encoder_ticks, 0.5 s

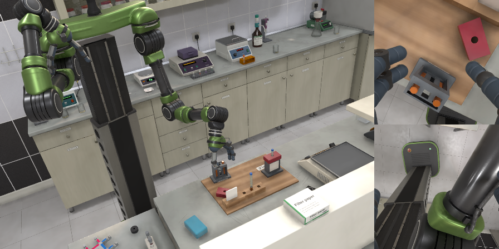R joints 27 86 137 -39 112 36, 250 -230 1628, 6 0 -100, 2 -100 0, 126, tips 0 -75 146, 12 74 147, -12 74 147. L joints 5 11 99 33 -93 93, 593 225 1066, 27 15 -95, 14 -98 -12, 66, tips 0 42 145, 12 -41 147, -12 -40 147. Torso joints 823. Base. Camera 1487 -518 1995, -73 46 -51, 59 79 -13
2358,3021,3609,1600,3328,2462,126,0,-75,146,12,74,147,-12,74,147,2109,2173,3179,2423,993,3103,66,0,42,145,12,-41,147,-12,-40,147,823,0,0,2048

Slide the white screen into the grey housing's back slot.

2358,3021,3609,1600,3328,2462,126,0,-75,146,12,74,147,-12,74,147,2104,2183,3066,2548,1126,2725,65,0,42,145,12,-41,147,-12,-40,146,823,0,0,2048
